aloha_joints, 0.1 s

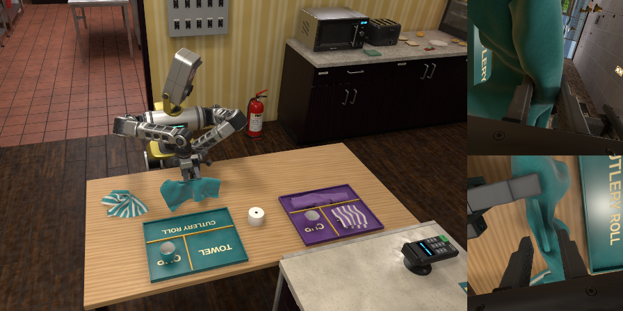R joints 121 9 -106 66 -56 95 -37, 483 -29 172, -4 0 -100, 100 0 -4, 30. L joints 117 8 -126 127 19 -102 42, 479 32 135, 100 0 -3, 3 0 100, 27. Torso joints 289. Base. Camera 1707 -229 1178, -77 26 -58, 29 95 4
[2.040, 0.146, -2.193, 2.214, 0.331, -1.784, 0.727, 0.24, 2.114, 0.159, -1.848, 1.149, -0.978, 1.658, -0.638, 0.27, 0.289, 0.000, 0.000, 0.000]

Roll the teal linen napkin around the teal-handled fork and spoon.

[2.040, 0.146, -2.193, 2.214, 0.330, -1.784, 0.727, 0.20, 2.114, 0.159, -1.848, 1.150, -0.978, 1.658, -0.638, 0.27, 0.289, 0.000, 0.000, 0.000]
